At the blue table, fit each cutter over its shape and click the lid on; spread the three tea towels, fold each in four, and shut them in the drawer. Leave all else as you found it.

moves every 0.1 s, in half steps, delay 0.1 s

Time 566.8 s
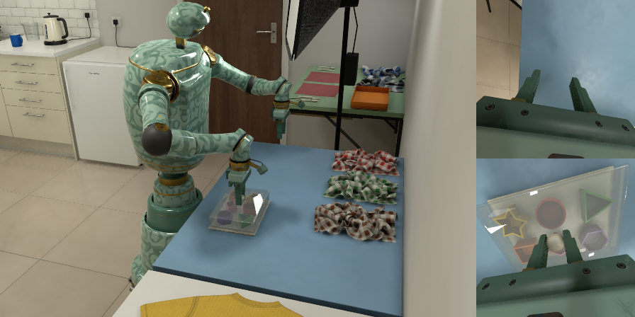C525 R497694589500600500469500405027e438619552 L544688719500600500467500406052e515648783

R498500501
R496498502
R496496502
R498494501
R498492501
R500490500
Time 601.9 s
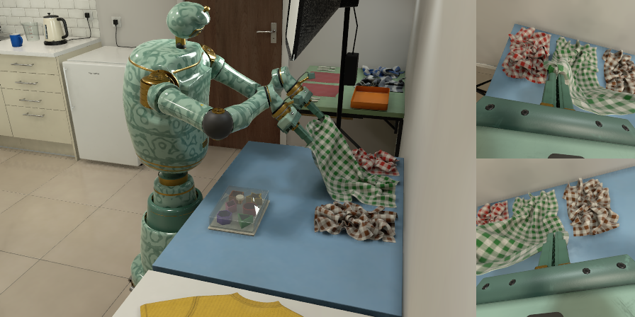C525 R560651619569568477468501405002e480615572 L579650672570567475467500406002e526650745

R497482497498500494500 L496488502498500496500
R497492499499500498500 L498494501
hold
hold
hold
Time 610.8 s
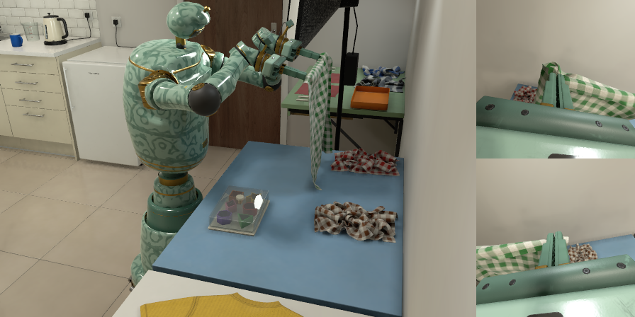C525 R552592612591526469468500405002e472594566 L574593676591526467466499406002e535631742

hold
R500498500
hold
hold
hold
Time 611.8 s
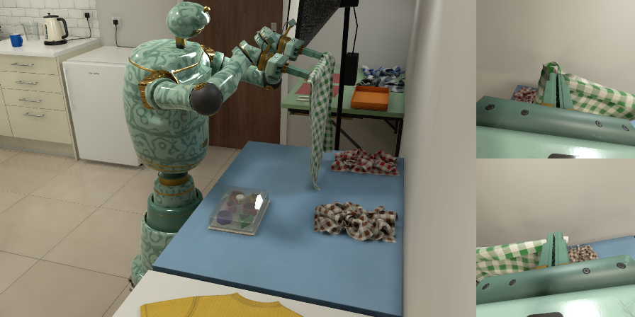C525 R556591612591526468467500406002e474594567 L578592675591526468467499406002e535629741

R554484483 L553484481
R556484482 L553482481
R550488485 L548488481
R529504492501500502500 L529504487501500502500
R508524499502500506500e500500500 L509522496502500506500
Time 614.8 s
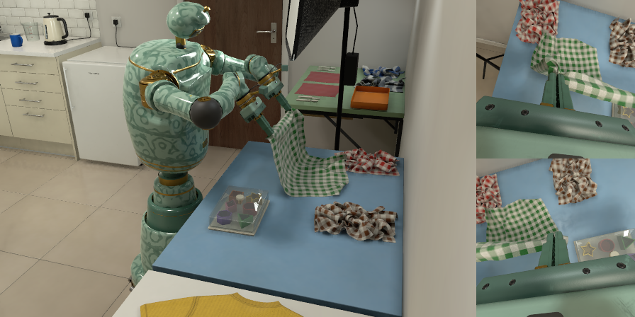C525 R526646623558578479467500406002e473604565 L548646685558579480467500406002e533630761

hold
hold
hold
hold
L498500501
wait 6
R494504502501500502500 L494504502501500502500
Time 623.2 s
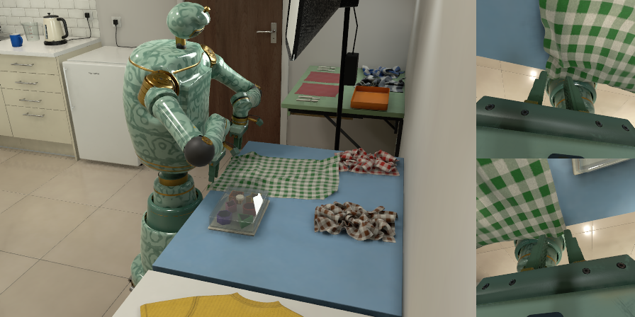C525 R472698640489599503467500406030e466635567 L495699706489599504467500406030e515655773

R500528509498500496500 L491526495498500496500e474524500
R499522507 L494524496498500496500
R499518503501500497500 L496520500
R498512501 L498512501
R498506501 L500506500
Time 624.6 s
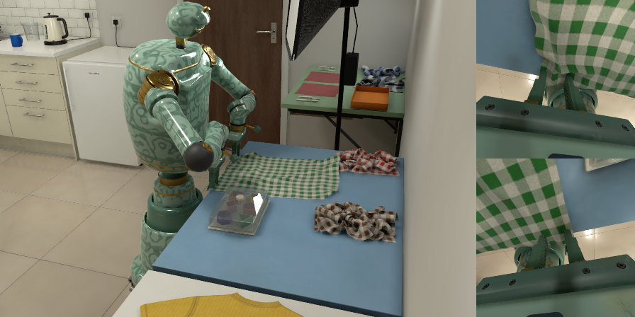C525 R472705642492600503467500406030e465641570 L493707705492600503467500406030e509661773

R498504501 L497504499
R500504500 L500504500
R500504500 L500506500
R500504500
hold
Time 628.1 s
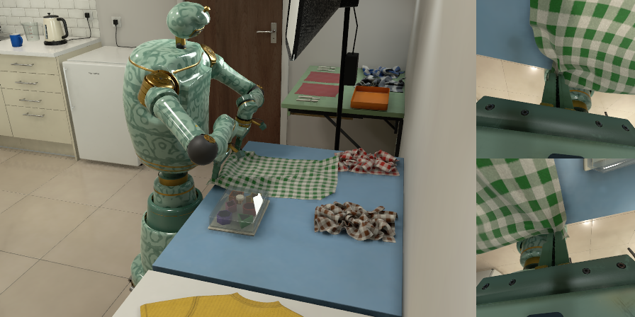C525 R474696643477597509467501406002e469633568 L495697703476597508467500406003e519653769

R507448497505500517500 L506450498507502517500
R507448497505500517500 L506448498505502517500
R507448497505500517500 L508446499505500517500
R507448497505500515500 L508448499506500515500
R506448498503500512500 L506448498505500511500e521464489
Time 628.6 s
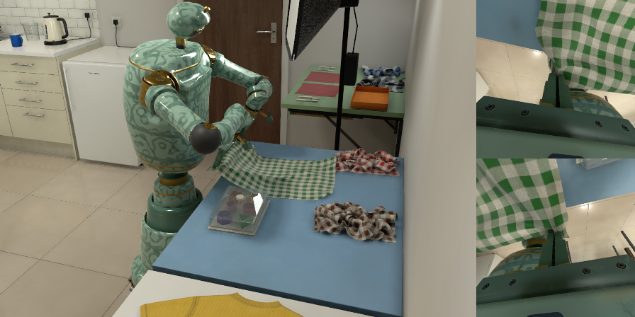C525 R476682642462591515467501406001e471624566 L497682702461591513467499406003e527642766

R506448498 L506448498503500507500e518466490
R507448497502500504500 L508448499
R507448497 L508448499502500504500
R507450497500498504500e507470501 L508448499
R508450499e508472503 L506450499502500504500
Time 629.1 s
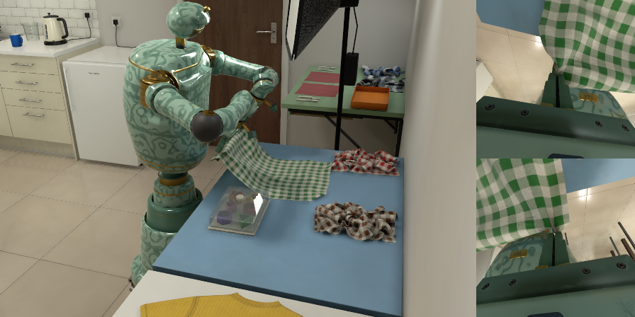C525 R478667641456588517466501406001e473613566 L500668701455588515467500406003e533631764

R508448499501500502500 L506450498
R506448498501500502500 L507448497501500502500
R506450498500500504500 L507448497501500502500e511444495
R506458498 L506456499502500504500e507448497
R506466498 L504466500e504452500
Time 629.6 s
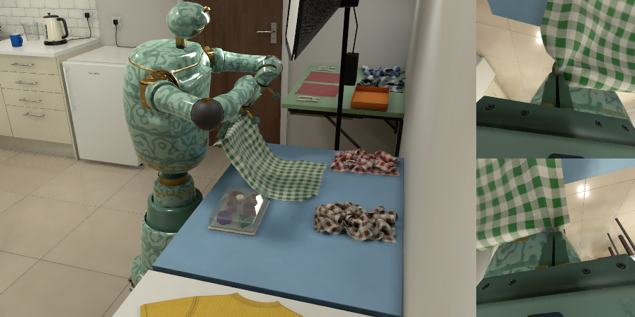C525 R480653640454587517467501406001e474604566 L502654700453587516467499406003e536618762

R504476498 L502478499e503454501
R502486499501500502500 L500488500e502462504
L500494500
hold
hold
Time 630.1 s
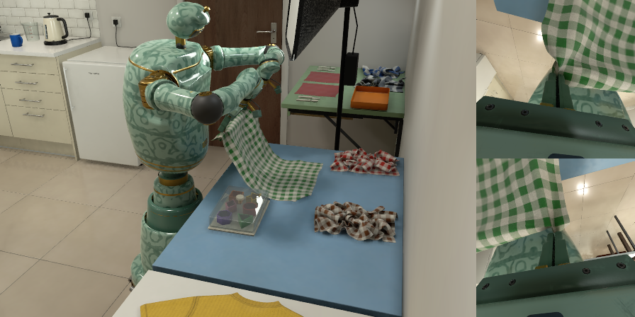C525 R482647640453586517466501406001e474601566 L503648700452586516467499406003e537607763

hold
R502498499498500496500 L502498499501500497500
R507496497497500493500 L507494497499500494500
R515490494494500487500 L515490495496500486500
R521486493494500481500 L521486493494500481500
R527484493492498477500 L526484491492500477500
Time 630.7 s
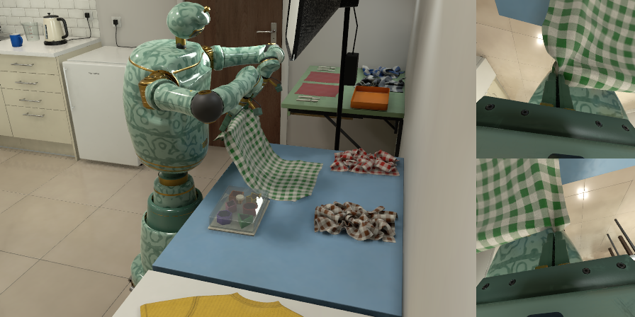C525 R484646639457589515466500406001e474599566 L505647699457589515467500406003e537606762

R530482489491498475500 L532482488491500474500
R534480488491500474500 L535480489490500472500
R534480488490500472500 L533478490491500474500
R532480488490500472500 L532478488491500474500
R535480489490500472500 L534478488490500472500
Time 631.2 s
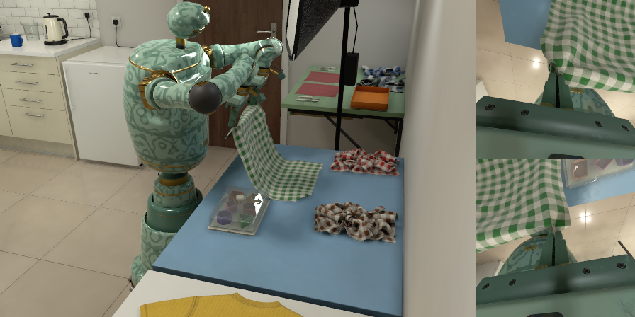C525 R491642636477597508467500406001e472592566 L513643697477597508467500406003e536599763

R535478489491500474500 L534478488492502471500e500490500
R532478488491500474500 L533478490493500473500
R534478488490500472500e497490499 L533478490491500474500
R534478487490500472500 L534476487491500474500
R533478490491500474500 L534476488491500474500
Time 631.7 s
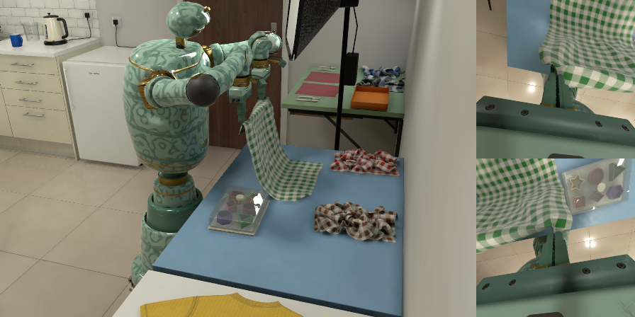C525 R502636632506600498467500406001e471588567 L523636693505600498467500406003e536596763

R533476490491498474500 L532476488490500472500
R534476488490498472500 L533476490492500471500
R532476488491500474500 L533476490493500473500
R526480491492500477500 L526480491492500477500
R521484493494500481500 L521484493494500481500e502506499
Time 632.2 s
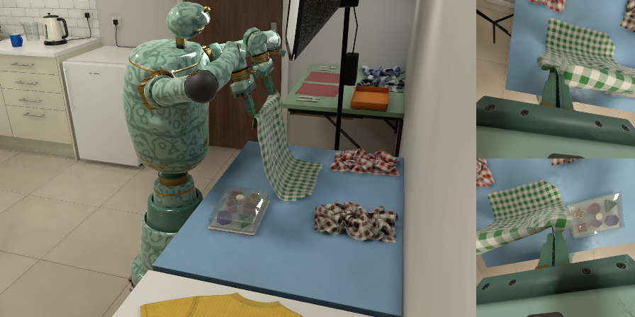C525 R511629629530595489467500406001e470585567 L532630690530595490467501406003e535593763

R514488496497500488500 L514488496495500489500
R507492497497500493500 L507492497498500494500
R504496498 L504496498500500496500
hold
L498500501500500500500
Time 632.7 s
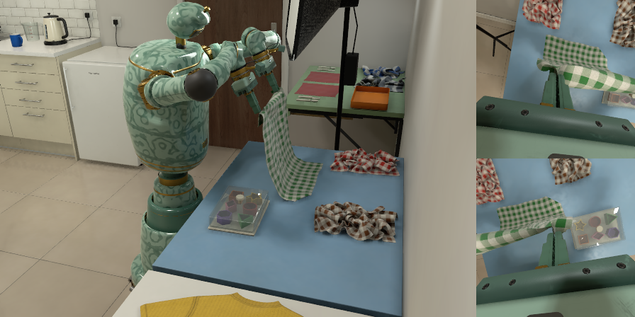C525 R515627628540590486467500406001e470584567 L536627689540591487467501406003e536593763

hold
hold
hold
Le503512497
Le508536488
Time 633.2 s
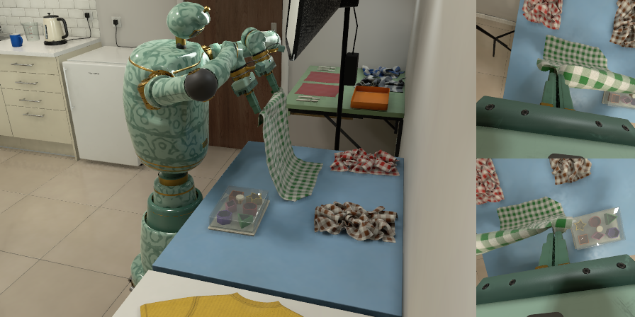C525 R515627628540590486467500406001e470584567 L536628689540591487467501406003e536594763

Le510550478
Le509554476
Le506544480
L500498500e505540481
Le503536481
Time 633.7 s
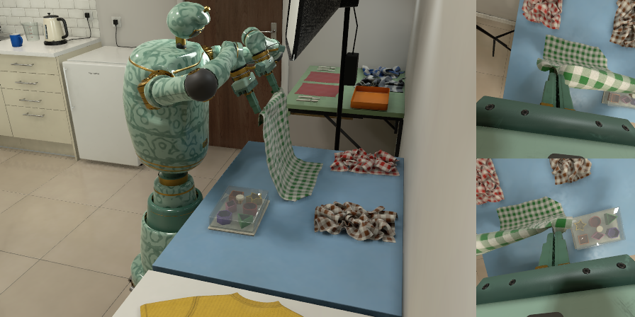C525 R515627628540590486467500406001e470584567 L536628689540591487467501406003e538605758

hold
hold
hold
hold
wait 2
R504494498499500498500 L504494498498500496500
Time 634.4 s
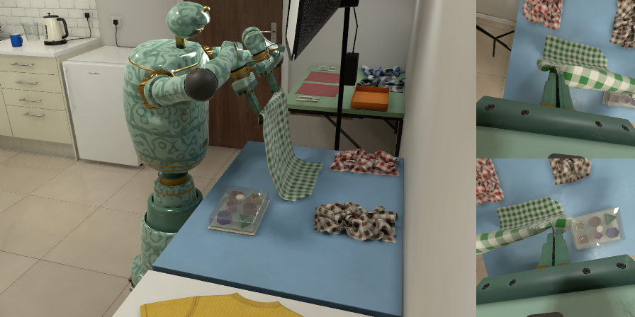C525 R515627628540590486467500406001e470584567 L536628689540591487467501406003e538610756

R509488496499500494500 L509488496497500493500
R519480494497500488500 L517480495495500489500
R526472491495500483500 L525470491495500483500e501488497
R533462490493500479500 L533462490493500479500e501484502
R536456489491500475500 L538456488491500475500e500488500
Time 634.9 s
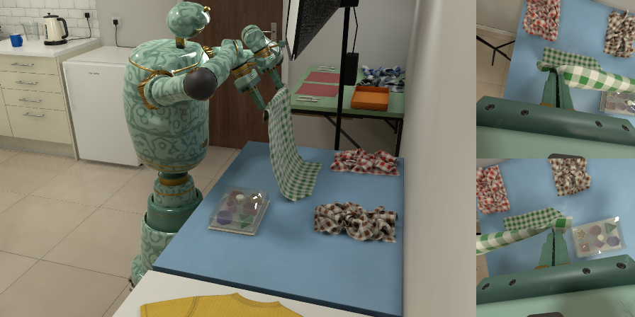C525 R520622626549586483467500406001e470583567 L541622687549586483467501406003e538609755

R538456488491500475500 L540454487491500475500e500494496
R539458485491500475500 L537456486491500475500e501500493
R539456485491500475500e504510500 L537456486491500474500e501504493
R537454486491500475500 L537454486491500474500e502510490
R538456488491498474500 L538454488491500475500e502516484
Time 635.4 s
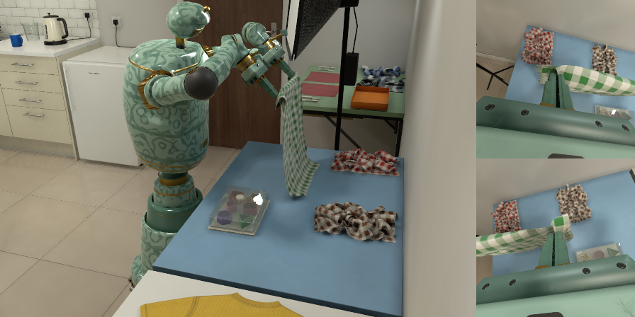C525 R531610622567571476467500406001e470583568 L552611683567570477467500406003e538607754

R538454488491498474500 L538454488491500475500e501520482
R537454486491500475500 L536454487491500474500e500524480
R537454486491500475500 L536454487491500474500e500524485
R536456489491500475500 L536454489491500474500e499526483
R536454489493500473500 L536454489491500474500e499524487
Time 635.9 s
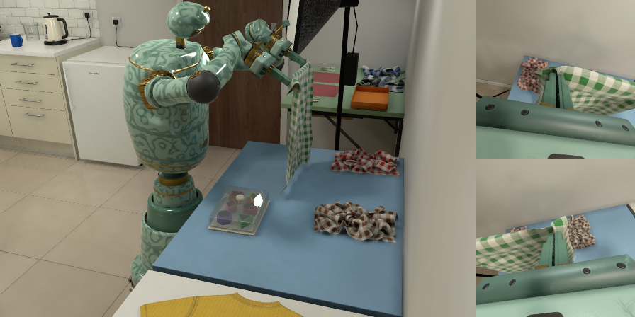C525 R541598618581551472467500406001e472586568 L563598679581551472467500406003e538612750

R536454489493500473500 L536454489491500474500e498522486
R535456489491500475500 L535454489491500475500e498520486
R528462490493500479500 L529460492493500479500
R523470492495498483500 L521468493493500483500
R515478495497500488500 L514478496494500487500
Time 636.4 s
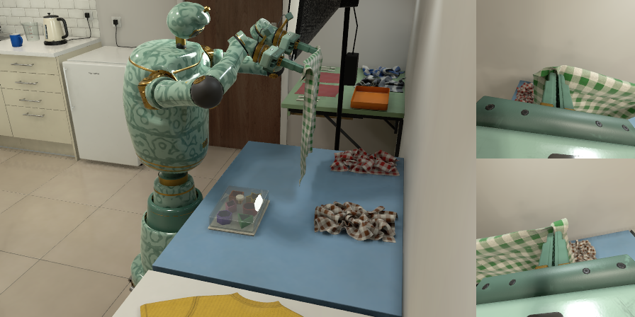C525 R551586615590530469467500406001e474589568 L573587676590531468467500406003e538617746

R507486497497500493500 L506486498499500492500
L503494501498500496500
L500496500
hold
hold
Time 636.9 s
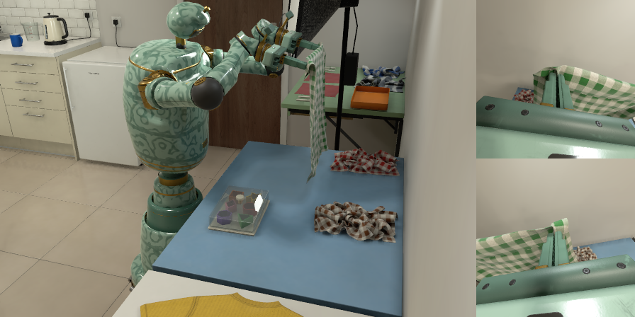C525 R553584614591526468467500406001e474591568 L574584676591525468467500406003e538617747

L498500501
hold
hold
hold
hold
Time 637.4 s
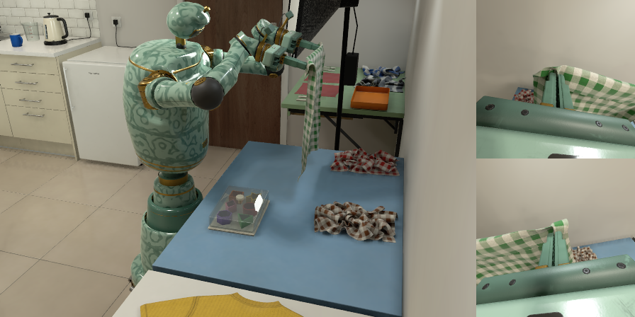C525 R552584614591526468467500406001e474591568 L574585676591525468467500406003e538617747

hold
hold
hold
hold
hold
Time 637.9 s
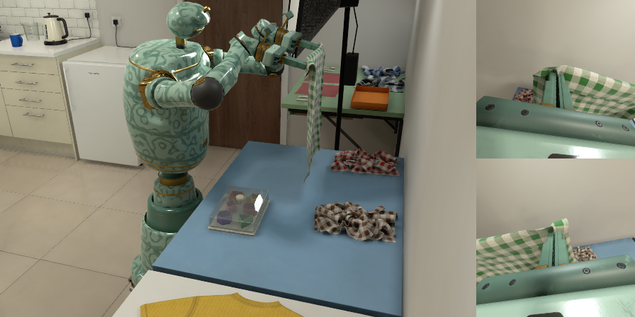C525 R552584614591526468467500406001e474591568 L574585676591525468467500406003e538617747

hold
hold
hold
hold
hold
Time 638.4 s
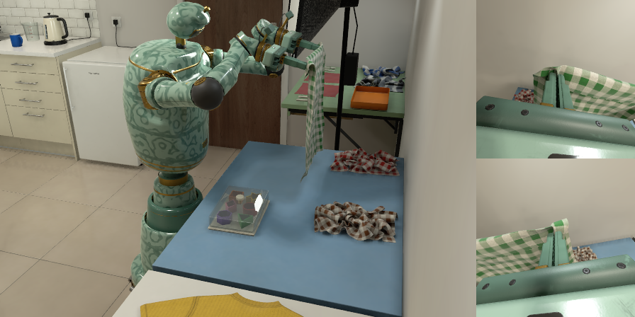C525 R552584614591526468467500406001e474591568 L574585676591525468467500406003e538617747

hold
hold
hold
hold
hold
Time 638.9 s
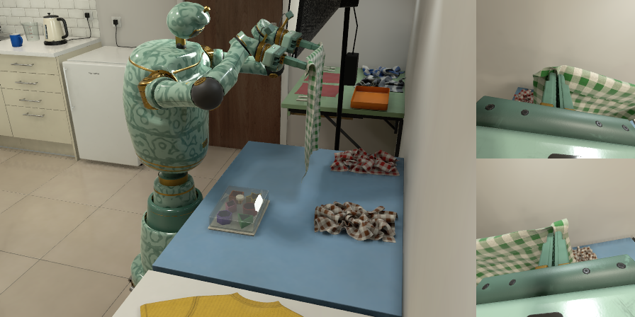C525 R552584614591526468467500406001e474591568 L574585676591525468467500406003e538617747

hold
hold
hold
hold
hold
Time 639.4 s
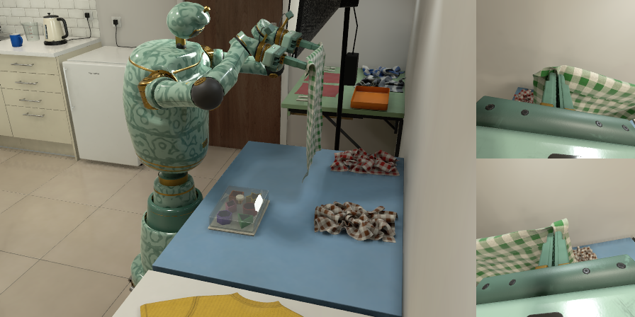C525 R552584614591526468467500406001e474591568 L574585676591525468467500406003e538617747

hold
hold
hold
hold
hold
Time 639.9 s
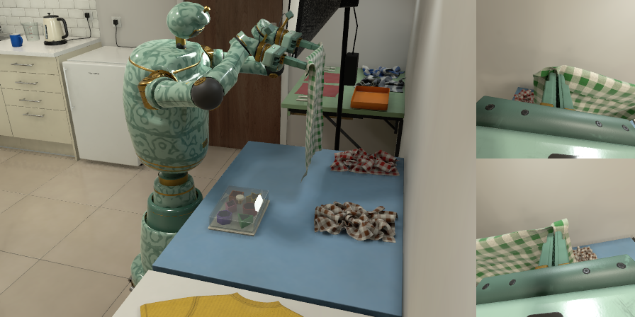C525 R552584614591526468467500406001e474591568 L574585676591525468467500406003e538617747

hold
hold
hold
hold
hold
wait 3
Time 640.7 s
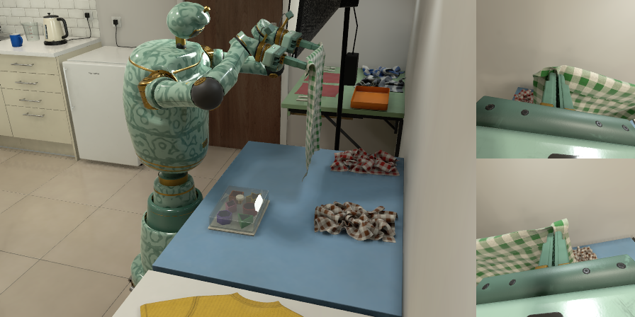C525 R552584614591526468467500406001e474591568 L574585676591525468467500406003e538617747

hold
hold
hold
hold
hold
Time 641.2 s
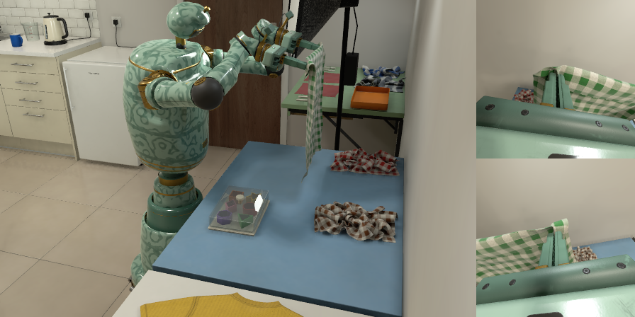C525 R552584614591526468467500406001e474591568 L574585676591525468467500406003e538617747

R502500499 L500500500
R504502498 L504504498
R509506496 L510508498
R514510496 L514510496
R517514495502500499500 L517514495502500499500
R519516494 L517516495
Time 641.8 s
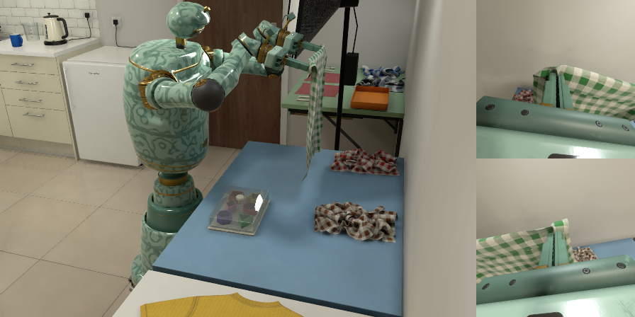C525 R555586614591526468467500406001e475592568 L576586675591525468467500406003e538618747

R518516492 L517516495
R515514494 L517516495
R509514496 L511514495
R502512499 L502512499501500502500
R498510501 L498510501
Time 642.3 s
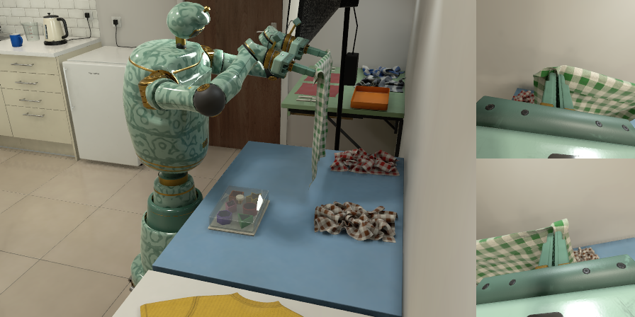C525 R559590612591526468467500406001e476596568 L581591673591526468467500406003e537620748

R496506502 L496506502
R498502501
hold
hold
hold
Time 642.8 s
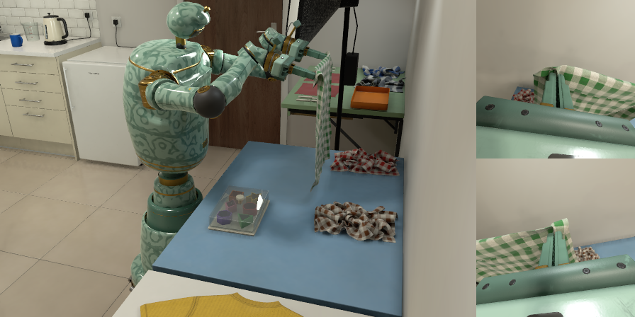C525 R559592612591526468467500406001e475597568 L581593674591526468467500406003e537621748

hold
R494502502501502502500 L494502502
R489508505502502504500 L490506502501500502500
R481514506501500506500 L483514505502500506500
R475522507502500510500 L474524509504500509500
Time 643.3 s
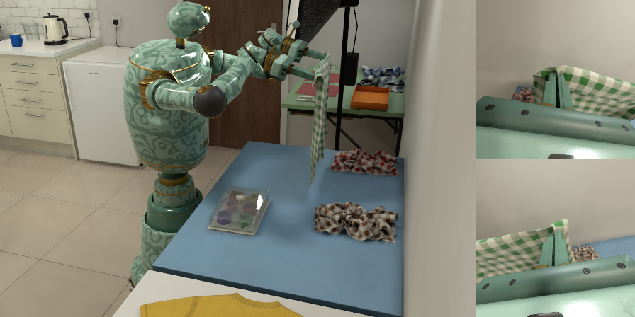C525 R558593612591527468466501406001e476597568 L580593674591527468467500406003e537622748

R467528510503500512500e494494496 L468528512505500511500
R464530513504500514500e494492496 L466530512504498514500
R464530513505500515500e495488498 L465530511505498515500
R465528511505500515500 L465526511506500515500
R467524510505502517500 L468524512507500517500e501494502
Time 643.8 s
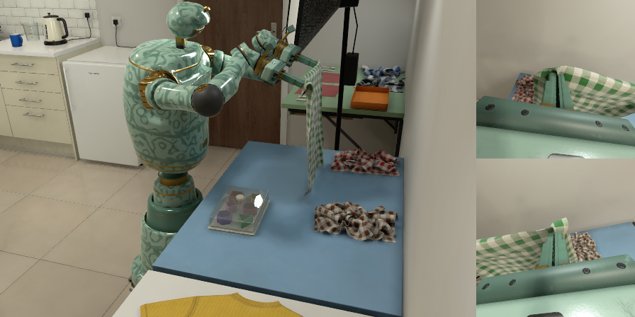C525 R550600615587538469467500406001e474595567 L571601677587538469467500406003e536625748

R468522512507502517500 L468522512505500517500e506474513
R468520512507500517500 L468522512505500517500e507456527
R467522510505500517500 L467522510507500517500e507446532
R467520510505500517500 L468522512508500518500e505442531
R468522512505500517500 L468524512506500519500e502444530
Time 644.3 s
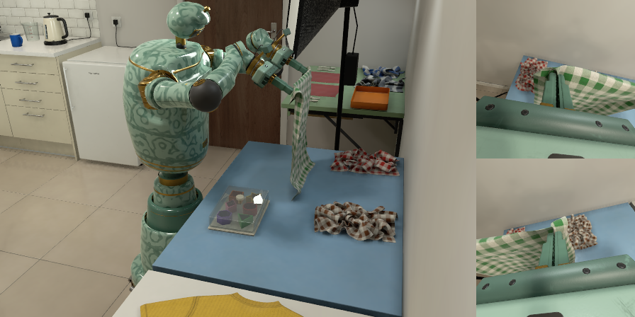C525 R541607618580553472466500406001e473591567 L563607680581552472467500406003e538618752

R470524511506500519500 L472524510506500519500e499448529
R472524510505500517500 L474524509505500517500
R471526508505500517500 L474526509505500517500
R473528507505500517500 L474528509507500517500
R475526509505500517500 L474528509507500517500
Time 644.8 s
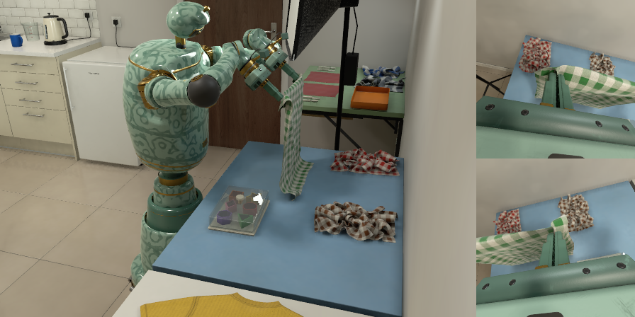C525 R533614621570567475467500406001e472588567 L555615683571566475467500406003e537607759

R475526509505500517500 L474528509506500519500
R474528509505500517500 L475526509506500519500
R474528509505500517500 L475528509507500517500
R474526509507500517500 L475528509507500517500
R473526507507500517500 L474526509505500517500
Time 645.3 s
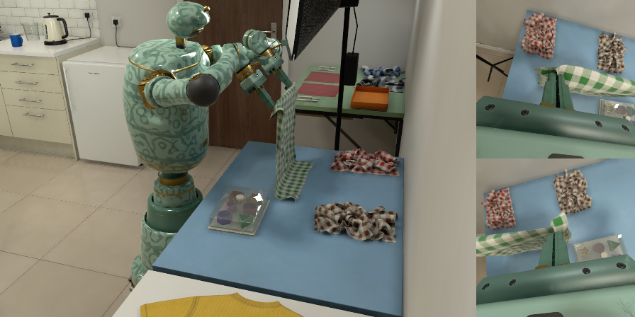C525 R526622624558579479467499406001e471587567 L548623685559578480467500406003e537603760

R473528507506500519500 L474526509505500517500
R474528509506500519500e504510500 L474528509505500517500e501508502
R474526509505500517500e505510502 L474528509507500517500
R474526509505500517500 L475526509507500517500
R474526509505500517500 L474524509505500517500
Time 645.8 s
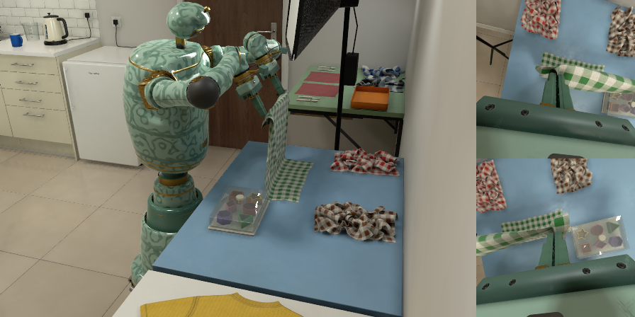C525 R519629626544588484467500406001e472589567 L541630687545588484467500406003e537604761

R474526509505500517500 L474528509505500517500
R475526509505500517500 L475528509507500517500
R476528506505502517500 L475528509507500517500
R475528507505502517500 L475528509505500517500
R475526509507500517500 L476528510505500517500
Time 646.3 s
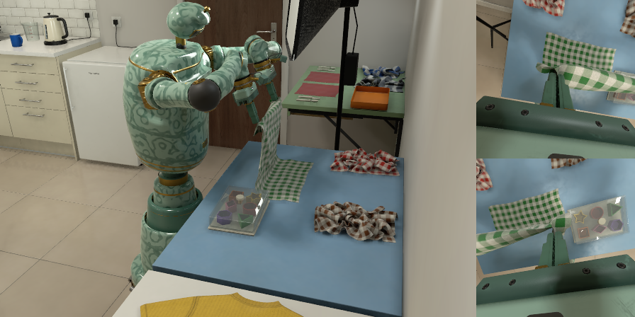C525 R513637628529595489466499406001e472591566 L534638690531595490467500406003e537605762

R475526509507500517500 L478528510505500517500e499522498
R475528509505500517500 L477528508507500517500
R475528509505500517500 L475526509507500517500
R475526509505500517500 L475526509505500517500
R475526509505500517500 L475528509505500517500
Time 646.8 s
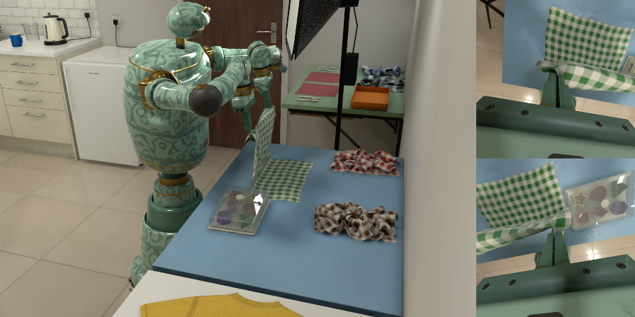C525 R506645631514599495466500406001e473595566 L528646692515599495467500406003e537609762

R475526509505500517500e504526498 L475528509507500517500
R476526506505500517500 L478526510507500517500
R476526506505500515500 L477526508505500517500
R479522507506500513500 L479522507504500514500
R483516507505500511500 L483516507505500511500
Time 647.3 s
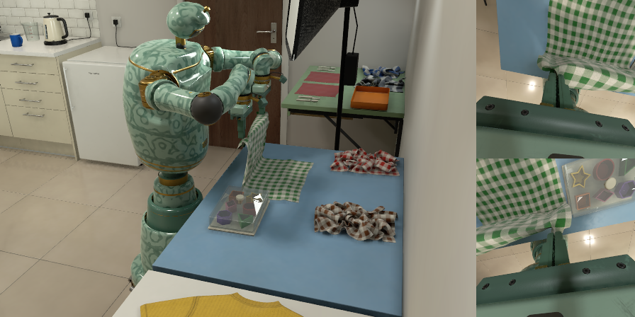C525 R500653633498600500466499406001e474601566 L521653694498600501467500406003e536614763

R488510503503500507500 L489510505503500507500
R494506501502500504500 L494506502502500504500
R496502502 L496502502
hold
hold
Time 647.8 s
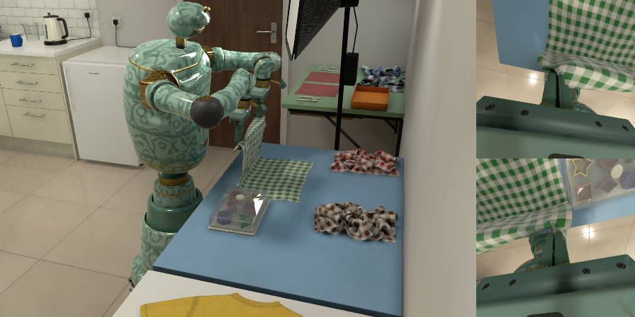C525 R497656634491600503466500406001e473604566 L519656695492600503467500406003e536616763

hold
hold
hold
hold
R502502499 L502502499501500502500
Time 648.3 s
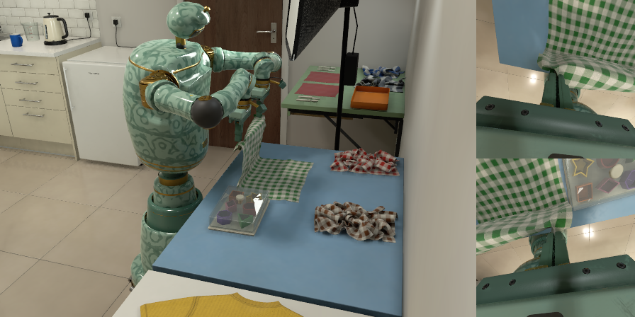C525 R497656634492600503466500406001e473604566 L519656695492600503467500406003e536616763

R506508498499500503500 L508508499
R514516496500500504500 L514516498502500504500e497522497
R522522495502498504500 L520522496502500504500
R525528493502498506500 L525528493502500506500
R527532493502500506500 L529532492502500506500
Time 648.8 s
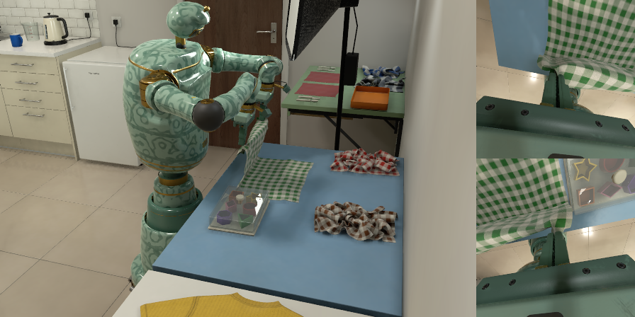C525 R501660633488599503467499406001e474606566 L522660694489599504467500406003e536620762

R529534492502500506500 L530534494502500506500
R529534492502500506500 L530534494502500506500
R529534492502500506500 L529534492502500506500
R531534491502500504500 L531534491502500504500
R531532491502500504500 L531532491501500502500e494534485
